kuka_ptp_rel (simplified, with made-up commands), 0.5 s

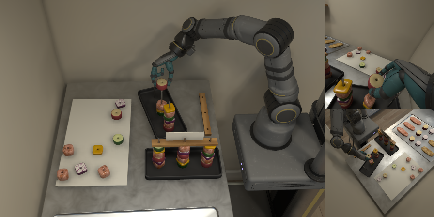R joints 1 13 -43 109 63 63 -61, 450 -137 165, 2 50 -87, 100 -5 0, 22, tips 12 15 104, 13 62 105, 5 37 53. Torso joints 532. Base. Camera 486 774 1055, -3 -66 -75, -100 3 1

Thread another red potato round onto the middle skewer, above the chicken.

PTP_REL {A1 1.24, A2 2.74, A3 1.09, A4 1.97, A5 3.61, A6 -1.18, A7 -4.60}
GRIP(6.7)
